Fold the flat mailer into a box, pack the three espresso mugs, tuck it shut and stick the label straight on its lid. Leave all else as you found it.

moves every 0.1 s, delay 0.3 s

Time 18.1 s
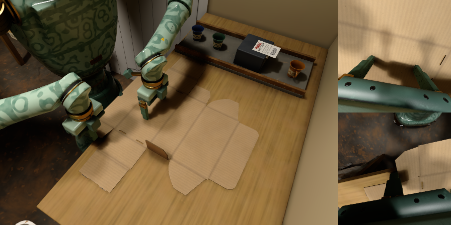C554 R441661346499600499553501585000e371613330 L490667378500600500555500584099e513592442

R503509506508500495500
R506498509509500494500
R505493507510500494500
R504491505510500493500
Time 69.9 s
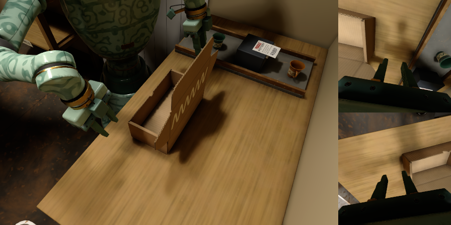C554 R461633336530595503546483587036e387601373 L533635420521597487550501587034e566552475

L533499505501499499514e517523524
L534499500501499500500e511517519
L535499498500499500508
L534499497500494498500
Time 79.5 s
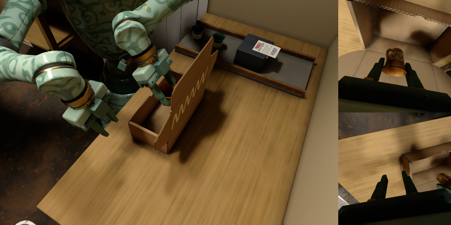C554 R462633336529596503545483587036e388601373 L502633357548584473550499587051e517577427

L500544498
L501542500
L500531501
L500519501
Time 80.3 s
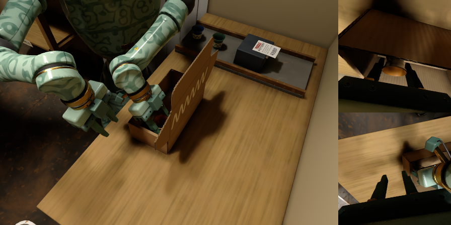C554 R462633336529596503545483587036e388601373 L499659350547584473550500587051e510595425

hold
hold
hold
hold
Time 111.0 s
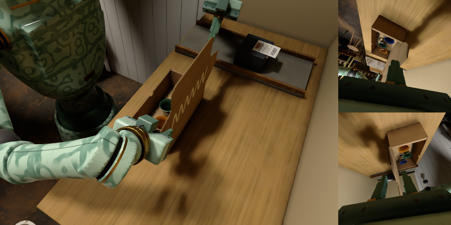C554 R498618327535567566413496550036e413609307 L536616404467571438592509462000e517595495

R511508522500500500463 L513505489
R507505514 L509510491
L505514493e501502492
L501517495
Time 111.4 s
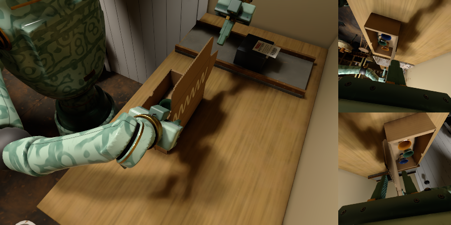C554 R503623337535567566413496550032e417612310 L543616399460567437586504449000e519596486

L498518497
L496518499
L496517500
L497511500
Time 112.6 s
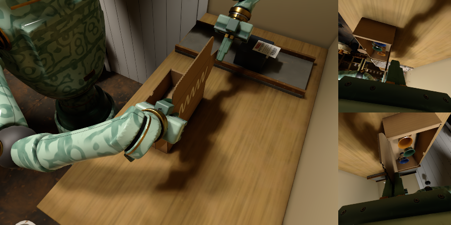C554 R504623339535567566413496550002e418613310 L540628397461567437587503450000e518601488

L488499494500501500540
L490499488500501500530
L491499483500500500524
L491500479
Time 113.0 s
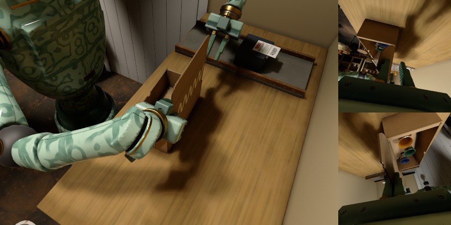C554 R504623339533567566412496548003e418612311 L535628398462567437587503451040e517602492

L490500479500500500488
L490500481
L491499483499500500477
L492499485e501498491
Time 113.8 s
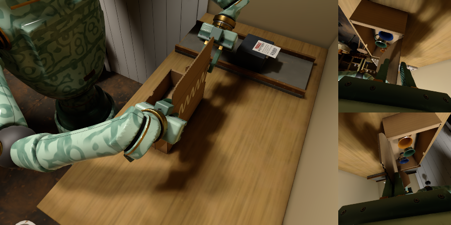C554 R504623339534567566413496549002e418613311 L528628384462567437587503450008e518602483

L500500497
hold
hold
hold
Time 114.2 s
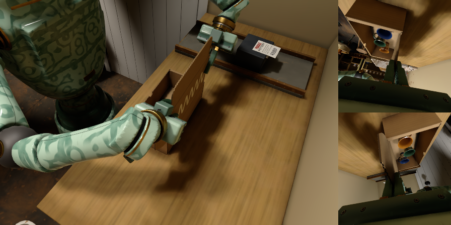C554 R504623338535567566413496550002e418613311 L528628383461567437587503450005e518602481

R501500503500500500523
hold
hold
R499499500
R496497495
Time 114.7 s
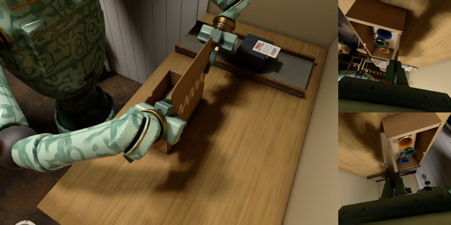C554 R504624339534567566413496549025e418613311 L528628382461567437587503450005e519602481

R492493487
R488490480
R487489478
R487489479
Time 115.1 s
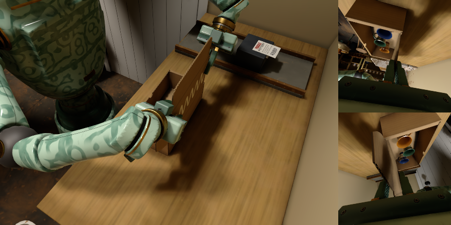C554 R503623338535567566413496550025e417613310 L528628382462567436587502450005e518602481

R488488479
R489488479500500499497
R491488479
R498493481500500500477
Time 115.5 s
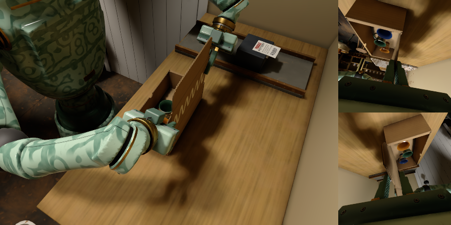C554 R498619329535567565413496550025e413609307 L528628382462567436587502450005e518602481

R508502485
R512513493
R508520500
R502524504
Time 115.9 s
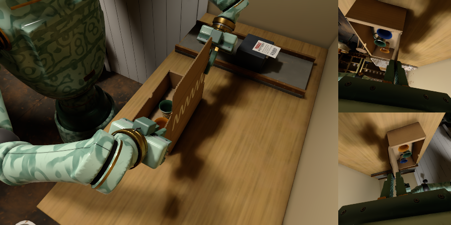C554 R496615320535567566413497550000e414605306 L528628382462567436587502451005e518602481

R499525506
R496520507
R491510509
R488508512
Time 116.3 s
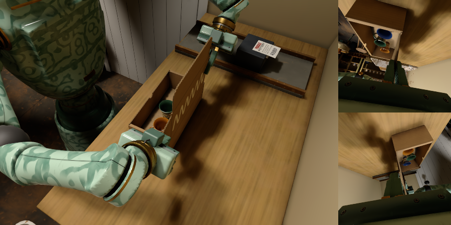C554 R499624320535567566413497550000e415610308 L528628382462567436587503451005e518602481

R488507513 L500500499501500501500
R492507515499499500525
R497504515
R502500515500499500540
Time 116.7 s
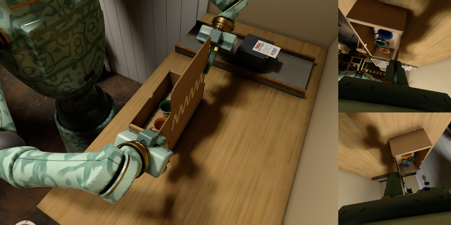C554 R495626323536566565414497551000e409614306 L528628382462567436586502450005e518602481

R508499516500499501530
R512499517500500500522
R513499519500500500500
R512499519500500500488
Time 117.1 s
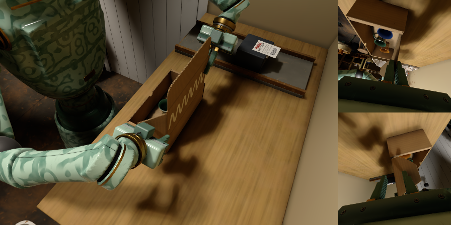C554 R495628329536567565413497550054e409616307 L528628382460567437586503449006e519602481

R511499518
R509499516500500500465
R507499513
R506499510501500499490
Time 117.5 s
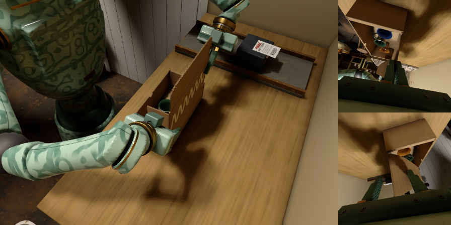C554 R500627336535567565413497550052e414616309 L528628382461567437587503450005e519602481

R506500507501500499480
R505500504500501500481
R503500503
R502500502
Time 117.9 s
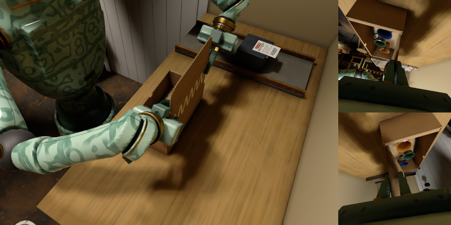C554 R503627340535567566413497549009e416617311 L528628382461567437586503449005e519602481

hold
hold
R497500504496501493500 L495500500496499494500
R493500507493501487500 L491500503492499487500
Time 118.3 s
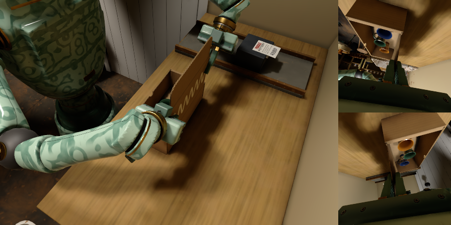C554 R504627341535567566413497549007e417616311 L528628383461567437586503450005e519602481

R490501509491501483500 L488501504490499484500
R490501508491500483500 L488501504490499484500
R491502508491500483500 L489502504490499484500
R491503508491500483500 L489502504490499484500
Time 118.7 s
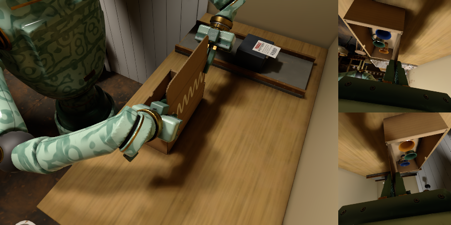C554 R502628342542567561413510549007e411621310 L526628384469567433586489450005e517604488

R490504509491500482500 L488503504489499483500
R490504508491500483500e477527508 L489504504489499483500e492506522
R491505508492500483500e477527511 L489505503489499484500
R492506508492500483500e477526512 L490506503489499484500
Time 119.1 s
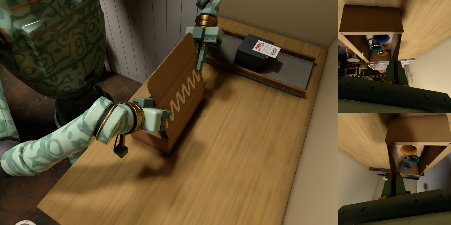C554 R498629344558563552419537545006e401630310 L522630386484563424580463453005e514607498

R492506508492500482500e476526514 L490506503489499484500
R492506508492499484500e478525515 L491506503490500485520
R495503506495499489500 L494503501493500491500
R498502503
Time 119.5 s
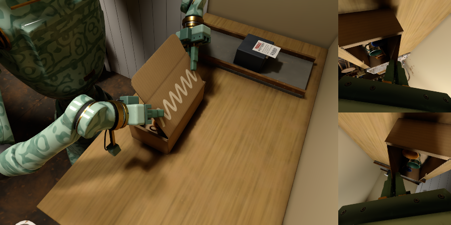C554 R494631346572554543431561539006e392640314 L518632388499554416568439460006e511610507

hold
L500499502
L502494513
L505489525
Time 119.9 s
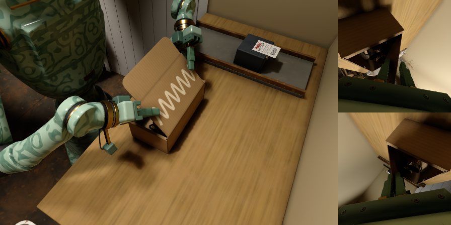C554 R493632348578548540439571534006e388644317 L516633389504547412561429465026e509612509

L507485531502499500500
L507484530505498501500
L507479524511497502500
L507475516515496503503
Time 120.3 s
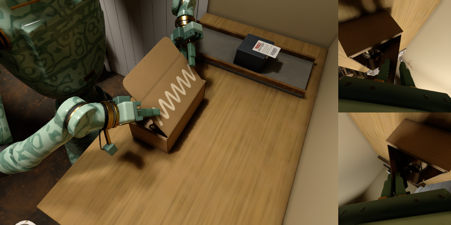C554 R493633348578548541439571534006e388644317 L518630396505547412561429465026e506607517

L506471502517495503500
L503470489518494504511
L498473479518494504500
L493476475517494503511
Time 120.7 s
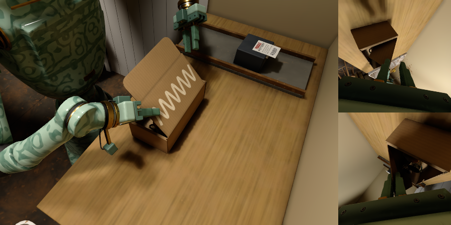C554 R493633348578548540439572534006e388644317 L521621404507561421565437458029e508599516

L488484472517494502500
L484491471518494503512
L482496470517494503500
L481497470517494503511
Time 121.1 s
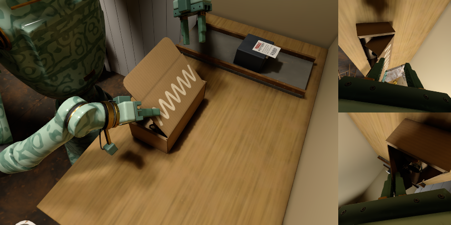C554 R493633348578548540439571534006e388644317 L520611396509579439572453450051e517589494

L481498470517494503500
L481498470517494504512
L481498470517494504500
L480498470517495503510
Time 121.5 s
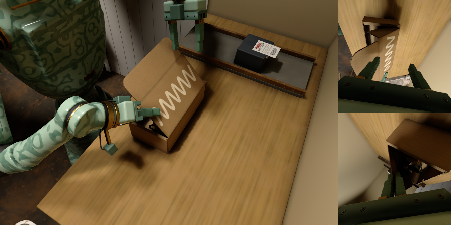C554 R493633348578548540439571534006e388644317 L513609383509592462579470446074e518576470

L480499470516495503500
L480499470514495503500
L481498470509497502500
L482498473
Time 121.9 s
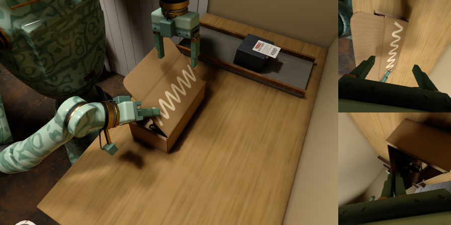C554 R493633348578548540439571534006e388644317 L505609371506599487584488448096e509566445

L489499483
L496500494
hold
hold
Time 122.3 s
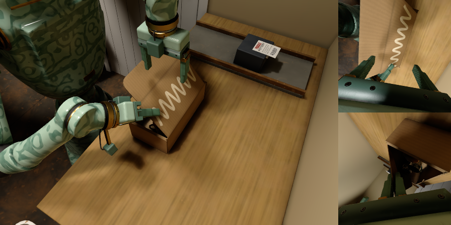C554 R493633348578548540439571534006e388644317 L498608359504600498587496450096e499564430

hold
hold
hold
R499499500
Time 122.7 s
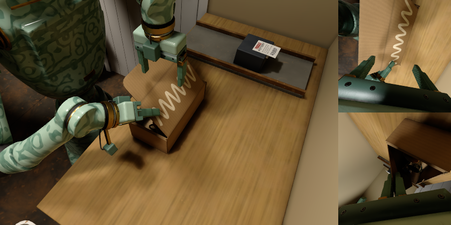C554 R493633348578548540439571534006e388644317 L498608358504600497586495450096e499564430

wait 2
L492509506500501500500
L485520512500502500496
L483525512
L485525510500500500484
R500498500 L486526509
L488528508500500499496
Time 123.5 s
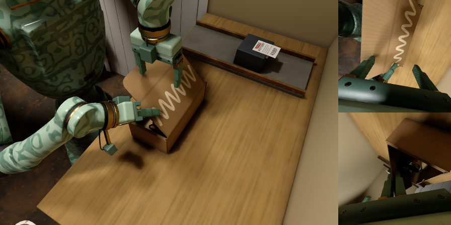C554 R493633348578547541439571534006e388644317 L494614361504600497586495449091e502567434

R500497500502501500500 L493528505
L500526500
L506522496
L510519494500500500492
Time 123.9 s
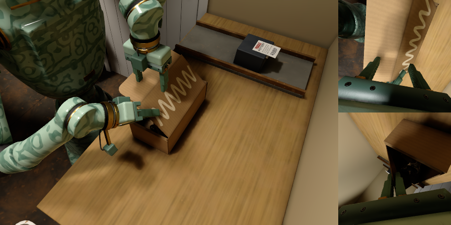C554 R492633348578547541439572533007e388644317 L489624364505600497586495449071e505571435

L511514494
L510511495500500499493
L509508495
R499496501 L507507496
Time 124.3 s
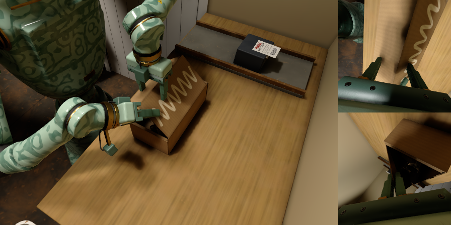C554 R493633347578548540439571534006e388644317 L491632362504600498586495449064e506576434

hold
hold
hold
L502504499499501499500
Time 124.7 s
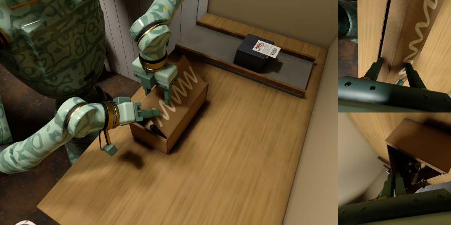C554 R493633347578548540439571534006e388644317 L494634361504600498585495448059e505578433

R498497502501499499520 L503505499499502499500
L503505499
hold
L501503499500500500500
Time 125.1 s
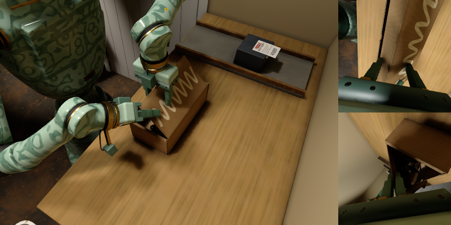C554 R493632348579547540440572534026e388644317 L495634361504600497585495447059e505579433

R498499498
R488494489
R477488478
R472483472
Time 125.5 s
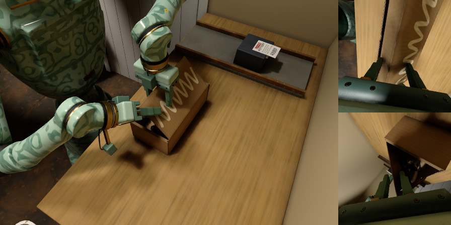C554 R492632348578547541439572534026e387644317 L495634360504600497584495447059e505579433

R472482472 L501503500500500499500
R475482470500500501500e475482487 L499505501497500496500
R478482470e479484490 L498508501495500492500
R487488481e488489494 L497509502494500490500
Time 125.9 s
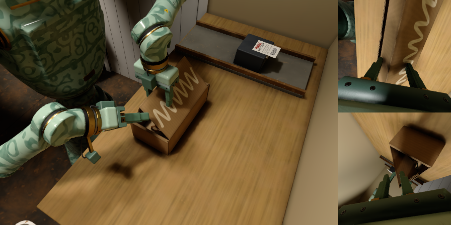C554 R482626337579547541440572534026e376637310 L495635360505600497584494447059e506579433

L497509502493500490500
L497510502493500490500
L498509502494500490500
L499505501496500494500
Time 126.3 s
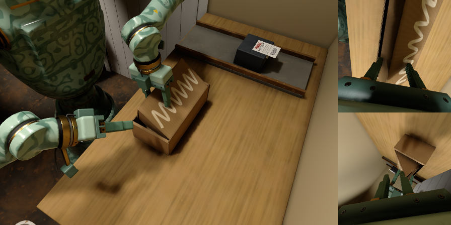C554 R476621329578547541439571535026e370633308 L494638361518598488583478448058e507579435

L500502501
L500501501500500500503
hold
L501500500
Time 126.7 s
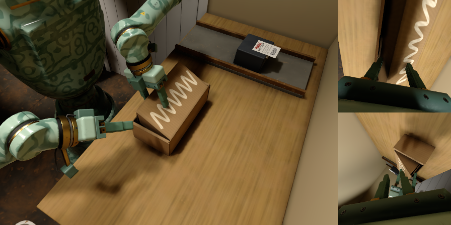C554 R476621329578547541439571535026e371633308 L493640361527595482580467450058e508579436

L501500500500500500497
hold
L500500500501500500496
hold
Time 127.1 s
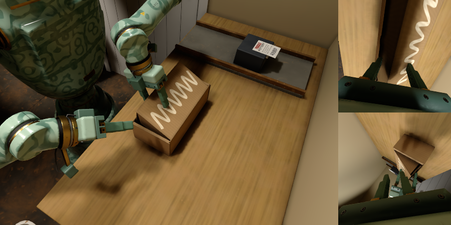C554 R476621329578547541439571535026e371633308 L493640362527594482580467450061e508579436

hold
hold
L496503502501500503516
L492506505503500505538
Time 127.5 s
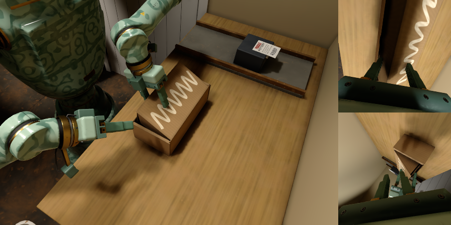C554 R476621329578547541439571535026e371633308 L493640362528594483580467450058e507579436

L487508508506500508500
L487508508507500510515
L488509507507500512500
L491509506508500513500
L494508504508500513500
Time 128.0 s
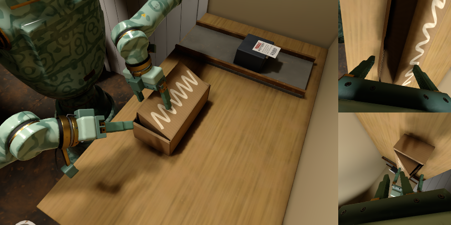C554 R476621329578547541439571535026e371633308 L490642364521597488582476448104e507580435

L497506502507500511500
L498506501504500507500
L498507501
hold
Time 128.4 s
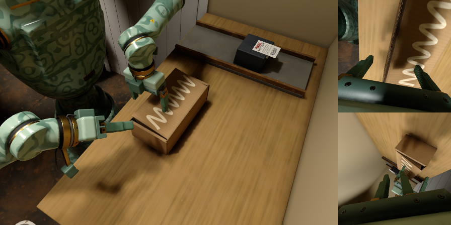C554 R476621329578547541439571535026e371633308 L487646365504600497585495447104e507584434

hold
hold
R499499499495495503497 L499483501501499500500
R498499498490489506494 L501464502502497499500
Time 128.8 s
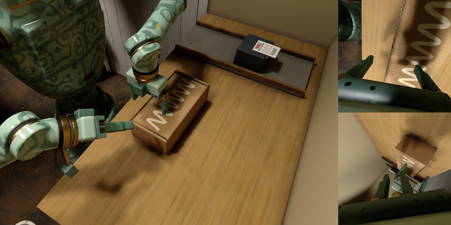C554 R476621329578547541439571535026e371633308 L487647365501600499585499447104e507585434

R497498498487487507500 L510456506502493494500
R497499498487487508492 L519463512503489490500
R497499498487487508500 L531475518504487488500
R498499498487487508497 L539487521504487488489
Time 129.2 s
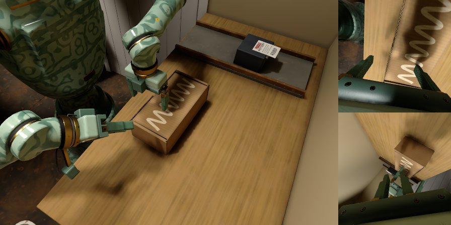C554 R476621329572555543433571522026e375628304 L487638366503600500586498450103e506576435

R498499499487486507500 L542495523504487487500
R498498499487486508500 L543497524503487487488
R497498498487487508500 L543498524503487487500
R498499498487487508495 L542499524504487487489
